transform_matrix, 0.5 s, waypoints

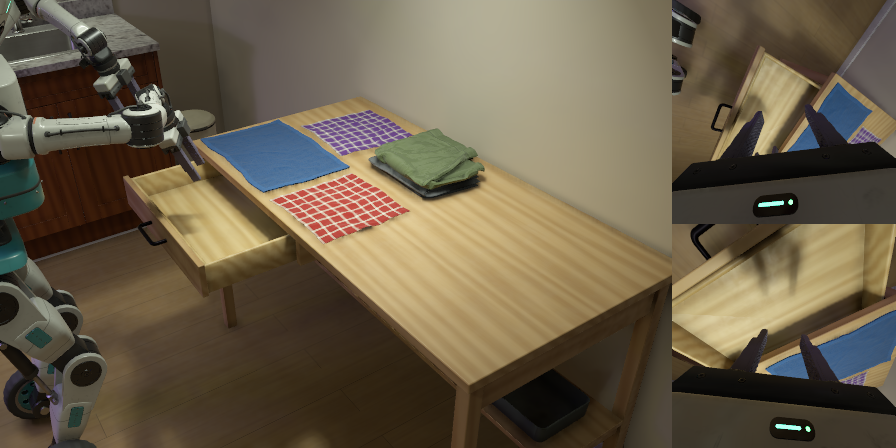R 554 -50 875, 39 0 -92, 53 82 22, 61. L 467 154 983, 33 -1 -94, 74 62 25, 77. Base. Camera -32 -1769 1771, 44 73 -53, 85 -53 -2
right matrix: -0.755 0.528 0.389 0.554 0.574 0.819 0.001 -0.050 -0.318 0.224 -0.921 0.875; gripper: 0.061
left matrix: -0.588 0.739 0.329 0.467 0.781 0.624 -0.008 0.154 -0.211 0.252 -0.944 0.983; gripper: 0.077
base: 0.000 0.000 0.000

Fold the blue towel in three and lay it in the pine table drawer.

right matrix: -0.899 0.229 0.374 0.656 0.247 0.969 0.000 -0.039 -0.362 0.093 -0.928 0.900; gripper: 0.064
left matrix: -0.818 0.433 0.378 0.488 0.467 0.884 -0.001 0.107 -0.334 0.176 -0.926 0.947; gripper: 0.069
